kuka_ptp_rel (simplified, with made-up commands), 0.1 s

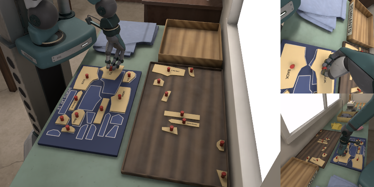R joints -21 0 143 28 -68, 343 83 83, 11 -55 -83, 10 83 -55, 7, tips 15 35 124, 24 57 125, 6 58 125. Torso joints 556. Base. Camera 1023 -493 738, -50 55 -67, 74 67 0

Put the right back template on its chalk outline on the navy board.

PTP_REL {A1 0.00, A2 0.76, A3 0.36, A4 -1.27, A5 0.31}
GRIP(3.7)
